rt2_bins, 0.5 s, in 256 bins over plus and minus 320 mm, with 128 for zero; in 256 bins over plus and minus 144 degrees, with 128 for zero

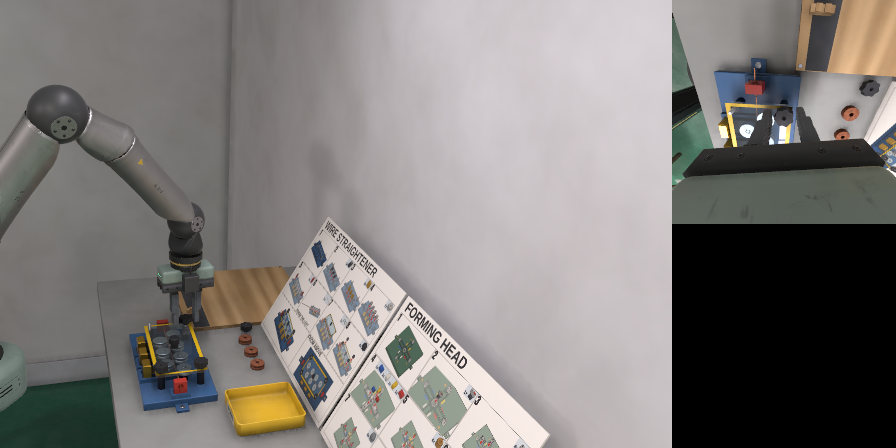R 354 -316 60, -1 0 -100, 71 -71 -1, 34. Base. Camera -945 -993 807, 91 25 -33, 29 -96 7

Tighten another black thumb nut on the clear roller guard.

0 128 128 128 128 128 174 227 128 128 128
